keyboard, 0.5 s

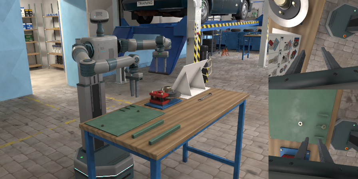R -12 523 1750, 1 100 -1, -74 1 67, 33. L 213 431 2142, 0 100 0, -95 0 31, 60. Base. Camera 621, -1 27 96, 100 3 0

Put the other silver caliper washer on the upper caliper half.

R> a39 f28 s4
